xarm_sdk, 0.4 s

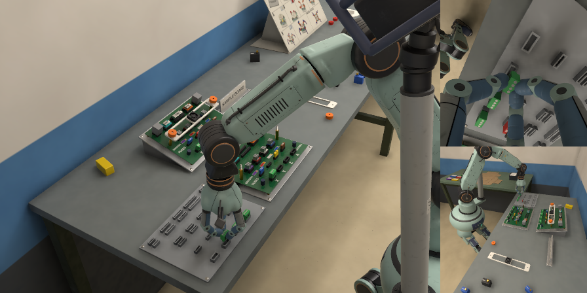R 250 420 41, -1 2 -100, 95 31 0, 5, tips 0 -14 145, 5 7 142, -5 7 143. Base. Camera -335 869 820, 64 -50 -59, -64 -76 -6
arm.set_servo_cartesian([250.5, 420.4, 41.2, 179.9, -1.1, 108.0])
arm.set_gripper_position(32)
arm.move_thumb(0.0, -14.5, 145.3)
arm.move_index(4.5, 7.3, 142.0)
arm.move_middle(-5.4, 7.1, 143.2)
base.move(0.0, 0.0, 0.0)

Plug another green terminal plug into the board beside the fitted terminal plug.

arm.set_servo_cartesian([250.2, 421.2, 43.2, 180.0, -1.1, 108.0])
arm.set_gripper_position(213)
arm.move_thumb(0.0, 18.0, 121.8)
arm.move_index(-24.5, -14.7, 109.9)
arm.move_middle(26.6, -15.9, 107.2)
base.move(-0.1, -0.2, 0.0)
